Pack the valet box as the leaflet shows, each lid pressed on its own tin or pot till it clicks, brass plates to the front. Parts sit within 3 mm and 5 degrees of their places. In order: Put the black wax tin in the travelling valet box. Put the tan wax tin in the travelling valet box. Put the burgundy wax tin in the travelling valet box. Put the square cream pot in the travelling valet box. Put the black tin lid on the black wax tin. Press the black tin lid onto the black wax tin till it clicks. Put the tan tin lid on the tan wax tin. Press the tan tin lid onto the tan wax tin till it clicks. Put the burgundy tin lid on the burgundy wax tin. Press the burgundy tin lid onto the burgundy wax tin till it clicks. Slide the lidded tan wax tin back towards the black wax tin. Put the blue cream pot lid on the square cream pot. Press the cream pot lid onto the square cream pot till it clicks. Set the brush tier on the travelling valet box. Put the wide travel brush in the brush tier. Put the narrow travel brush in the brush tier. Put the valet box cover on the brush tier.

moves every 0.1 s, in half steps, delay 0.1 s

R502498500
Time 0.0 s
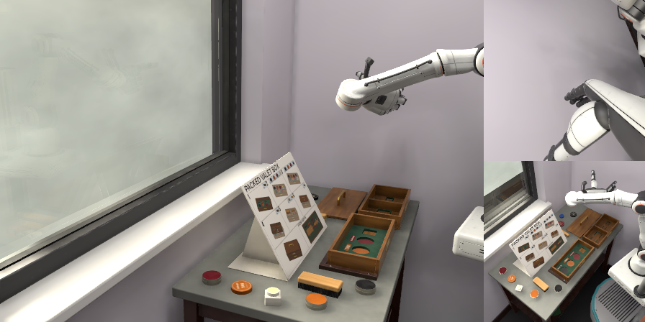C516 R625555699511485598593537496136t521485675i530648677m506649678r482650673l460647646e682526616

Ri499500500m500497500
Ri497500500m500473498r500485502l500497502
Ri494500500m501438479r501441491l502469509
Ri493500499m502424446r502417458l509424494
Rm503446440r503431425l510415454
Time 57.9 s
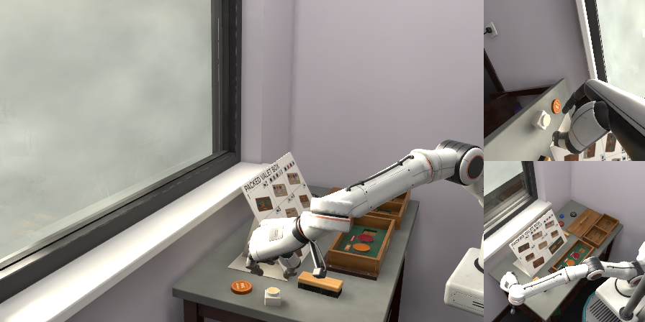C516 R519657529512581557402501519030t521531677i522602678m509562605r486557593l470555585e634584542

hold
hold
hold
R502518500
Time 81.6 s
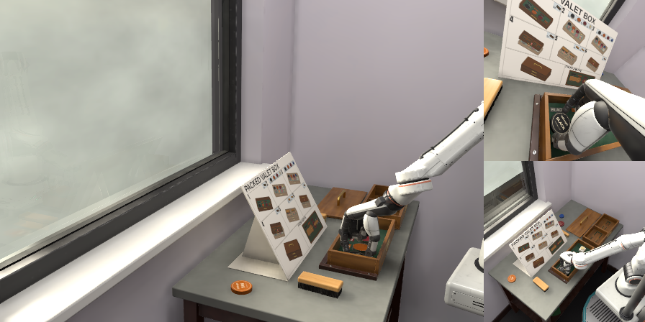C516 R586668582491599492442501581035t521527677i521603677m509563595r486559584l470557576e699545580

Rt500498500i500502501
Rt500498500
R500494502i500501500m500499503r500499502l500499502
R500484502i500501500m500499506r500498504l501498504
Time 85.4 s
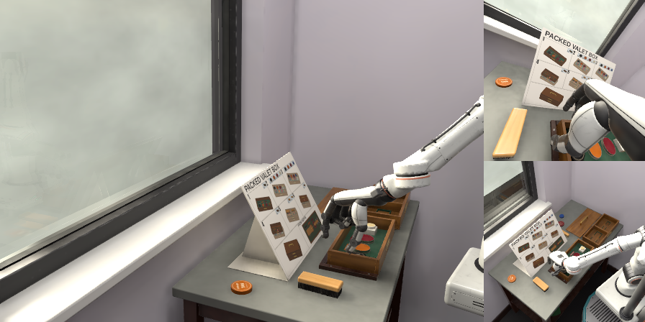C516 R566652567477597502436484575043t522522677i521611679m509562605r486557594l470555585e691546577

R415496433515480495500
R413496432518478494500
R413496434518478492500
R411496432519478490500
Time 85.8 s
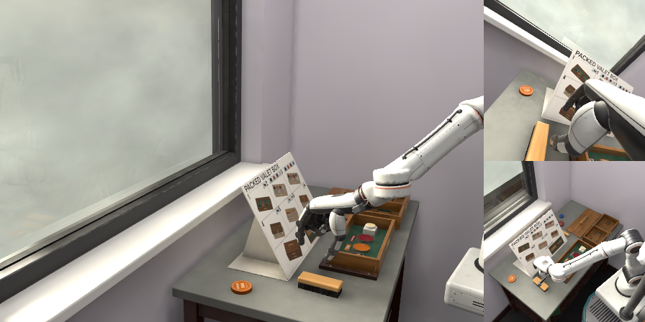C516 R547651553481598511425478563043t522522677i521611679m509562605r486557594l470555585e673550568

R410496438516480492500
R408498447514480491500
R402500461509482490500
R399502476502488490500
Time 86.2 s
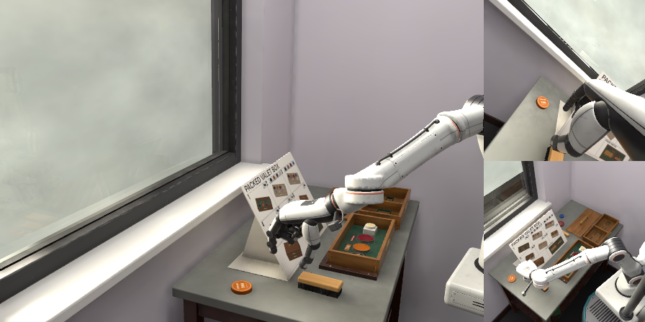C516 R528651541488597522415479548043t522522677i521611679m509562605r486557594l470555585e655560558

R402506508490496489500
R407510536478502489500
R423520550476504490500
R442532546477506493500
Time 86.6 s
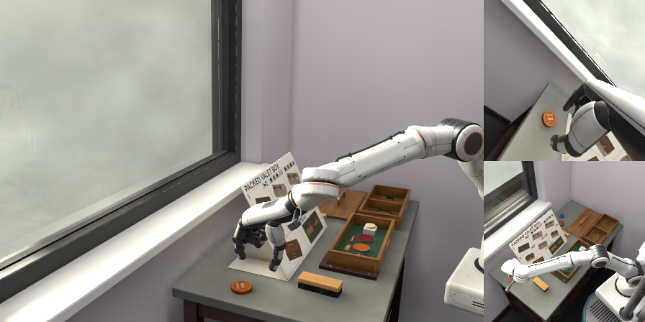C516 R507653540498599516411491546043t522522677i521611679m509562605r486557594l470555585e637574556

R464538531484504496500
R482534516491502502500
R495520505497500503500
hold
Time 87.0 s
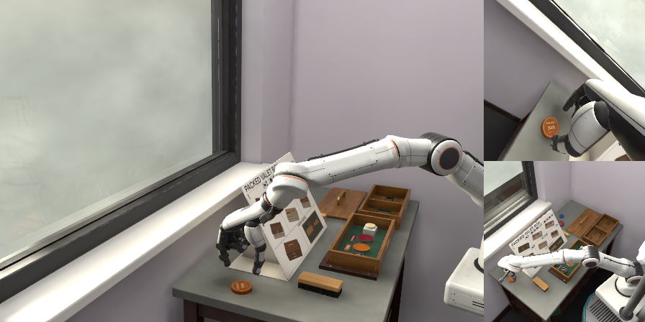C516 R499661546503600505413501549043t522522677i521611679m509562605r486557594l470555585e628584560

hold
hold
hold
R504496501
hold
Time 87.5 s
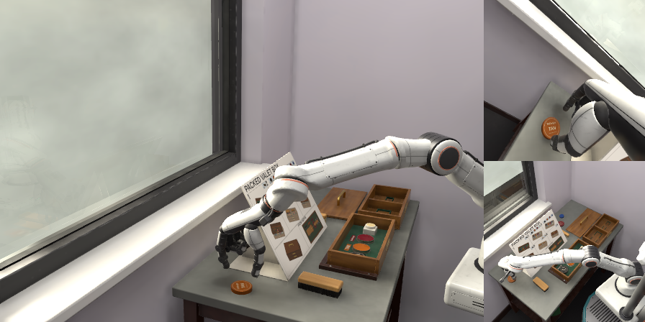C516 R499662546503600505413500549043t522522677i521611679m509562605r486557594l470555585e628583560

hold
hold
R506518499
R507540497
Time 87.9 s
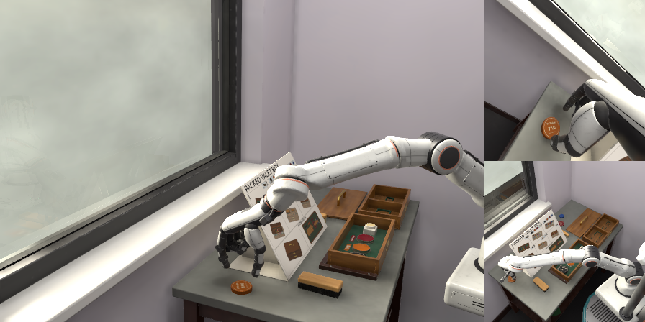C516 R499662546502600505413500549043t522522677i521611679m509562605r486557594l470555585e628583560

R507546497
R504536499
R504528499
R502526499
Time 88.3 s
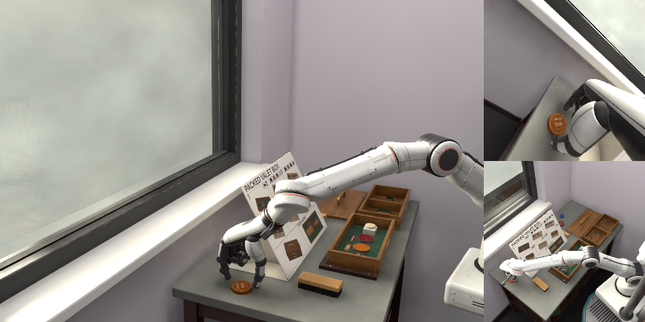C516 R500672546503600505413500549043t522522677i521611679m509562605r486557594l470555585e627584559

R502514500
R504504501
hold
hold
Rt499505500i500496500
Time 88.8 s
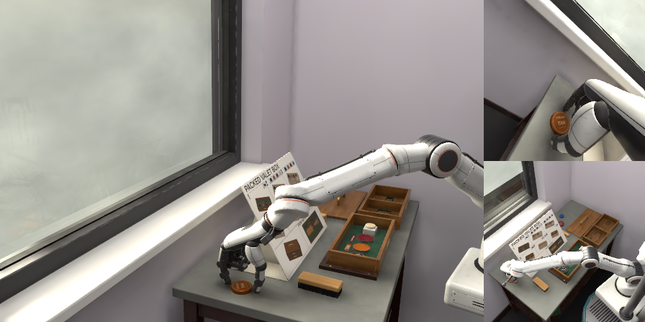C516 R500674546503600504413500549043t522522677i521611679m509562605r486557594l470555585e627585559

Rt499507500i500494500
Rt500507500i500494500
Rt500506500i500493500
Rt500506500i500493500
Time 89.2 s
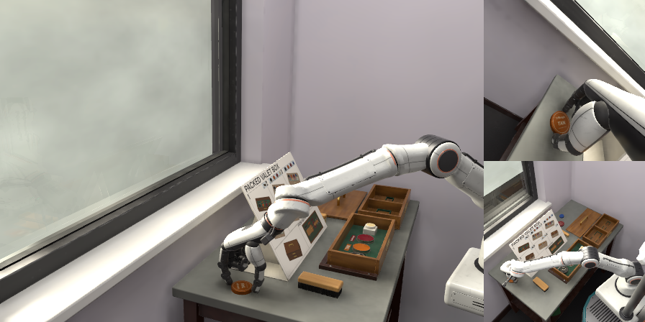C516 R500674546503600504413500549036t521526677i521606679m509561605r486557594l470555585e627585559

Ri500492499
Rt501504499i501495499r500500499l500500499
Rt501506498i501493498m500500496r500500496l501500496
Rm500499495
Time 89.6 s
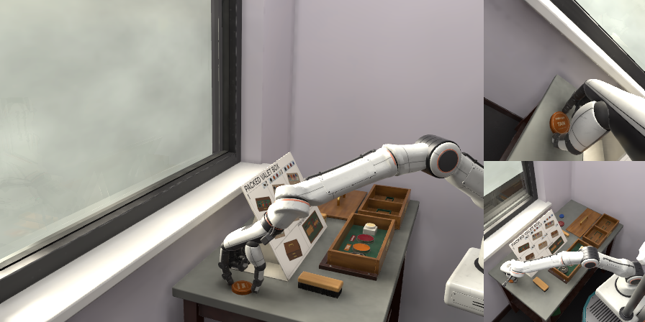C516 R500674546503600504413500549034t521527677i521603678m509561605r486557594l470555584e627585559

Rt501508499i500493499m500500495r500500496l501501496
Rm500500495r500500496l501501496
hold
Rm500500496r500501496l500501497
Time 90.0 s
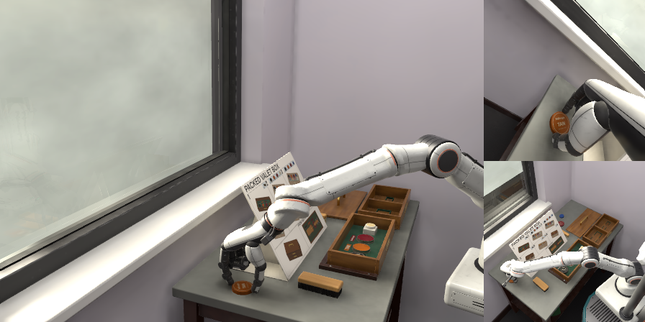C516 R500674546503600505413500548034t521527676i521602678m509561598r486557588l470556578e627585559

R502498500
R504482501i501494499m500501497r500501497l500501498
R507462497r499502498
R518434486t500507499m500501499
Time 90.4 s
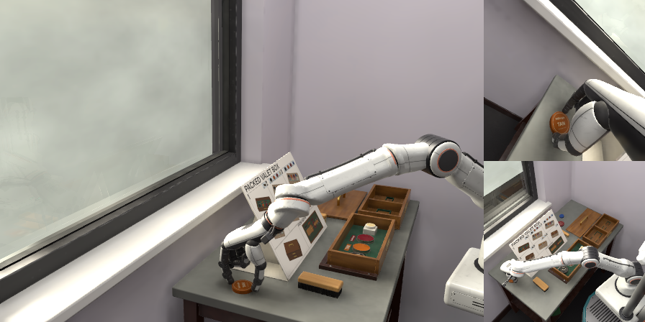C516 R500672546503600505413500549034t521527676i521602678m509562594r486558584l470558576e627585559

R531420472m500500501
R546414463l500500501
R561418461
R580436482500506498500r500500501
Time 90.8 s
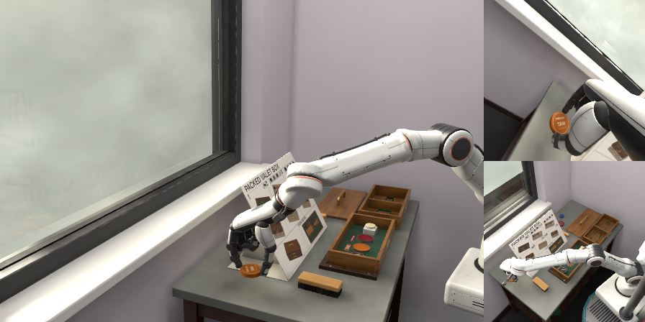C516 R507656539502600505413499549034t521527676i521603678m509562594r486559583l469558576e634577558

R596454510499510498500
R600476538499514498500
R600490554500516498500
R594504563501516496500
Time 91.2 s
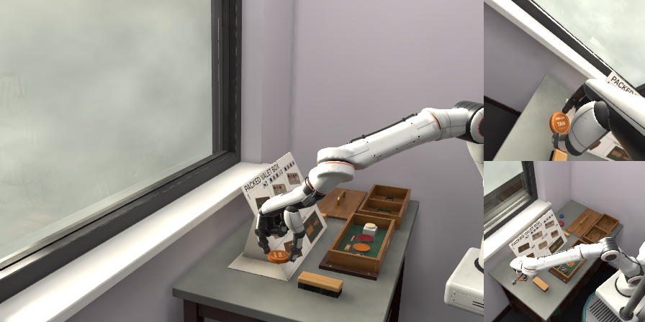C516 R526648543501600504417499555034t521527676i521603678m509562594r486559584l469558576e649562561

R590510571501516496500
R589512574501518496500
R587510574501520496500
R587512574501520496500
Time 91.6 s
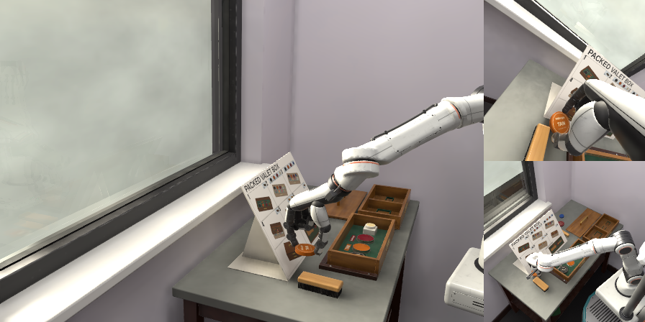C516 R546650557502600503424499565034t521527676i521603678m509562594r486559584l469558576e665553568

R587512576501522496500
R586512578501526496500
R585510576501530496500
R586510578503534497500
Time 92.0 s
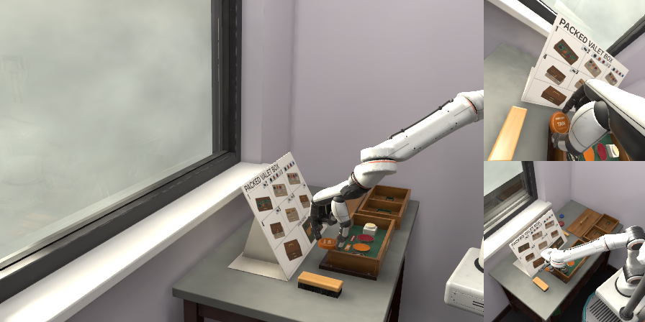C516 R564652573503600502437500578034t521527676i521603678m509562594r486559584l469558576e678548574

R583510575502534499500
R581512577500536498500
R579514576501538496500
R570520568501536496500
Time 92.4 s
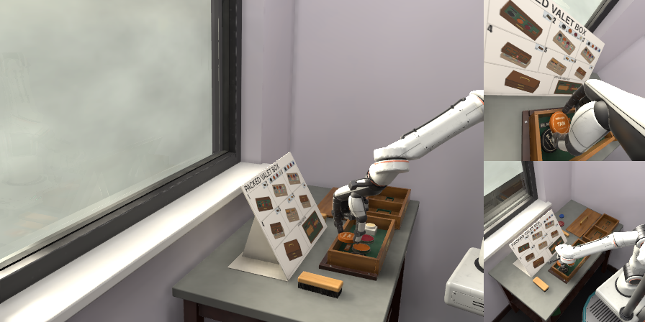C516 R582654589503600501459501591034t521527676i521603678m509562594r486559584l469558576e690546578

R560528557503530497500
R540534538503520497500
R524534522503512497500
R512522511
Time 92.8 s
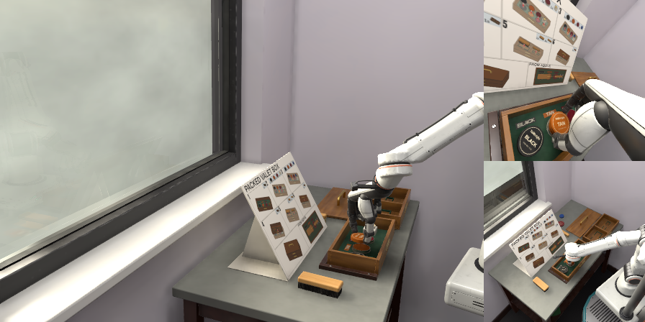C516 R593660599504600500476501597034t521527676i521603678m509562594r486559584l469558576e693545579

hold
R501500502500500500500
hold
hold
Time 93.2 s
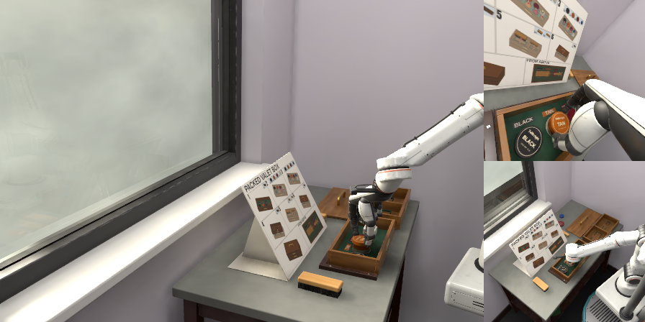C516 R593662599505600501478500597034t521527676i521603678m509562594r486559584l469558576e692546579

R502498500
hold
R502500500
R502506500
R502510500
R502512500
R502514500
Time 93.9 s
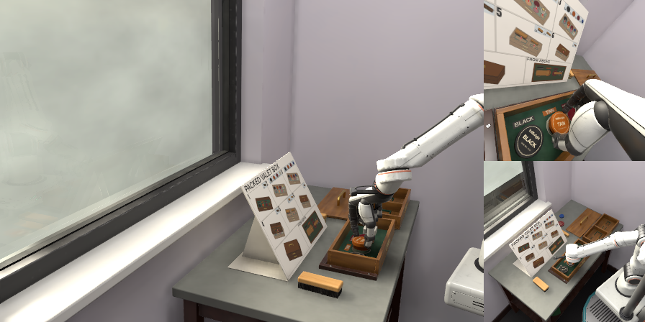C516 R594664599505600501478500597034t521527676i521603678m509562594r486559584l469558576e691546578

R502514500
R501512502
R501512502
R502510500
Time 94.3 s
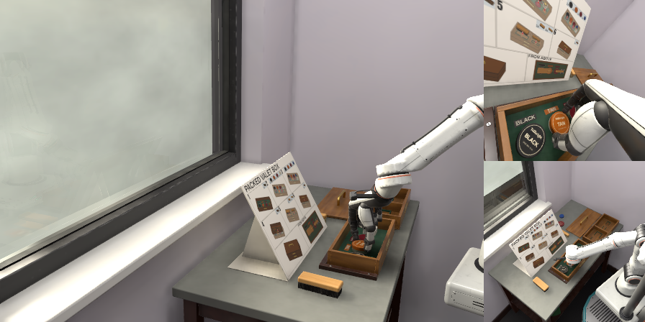C516 R594667599505600501478500597034t521527676i521603678m509562594r486559584l469558576e689546578

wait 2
Rt501504500i500495500
Rt500501500i500498500
Rt500499500i500501500
Rt500499500
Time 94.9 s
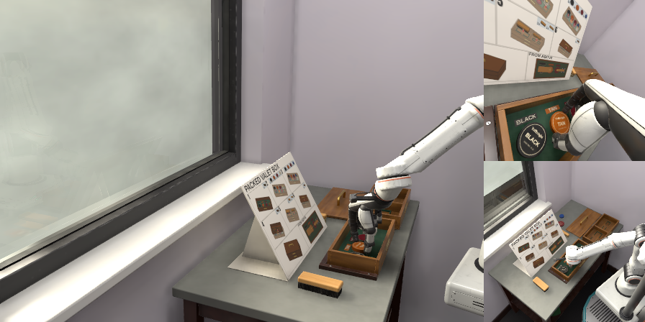C516 R594668599505600501478500597036t521526677i521604678m509562594r486559584l469558576e689546578

Rt500498500i500502500
Rt500497500i500502500
Rt500498500i500502500
Rt501500500i500503500m500500502r500500501l500499501
Ri500502500m500500506r500500503l500499502
R501490502i500501500m500500508
R501482502t500501500m500500507r500500503l501500502
